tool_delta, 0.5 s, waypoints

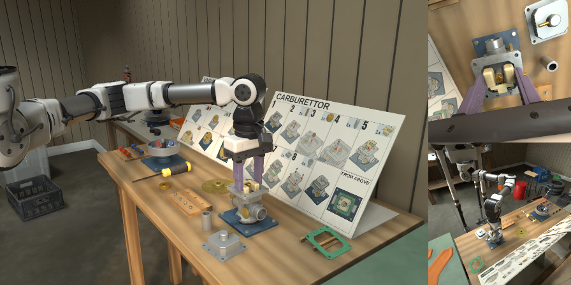R 72 354 755, 1 100 1, -84 1 -53, 46. Base. Camera 462, -1 32 95, 100 3 0

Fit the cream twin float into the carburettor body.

R500500506500500501515
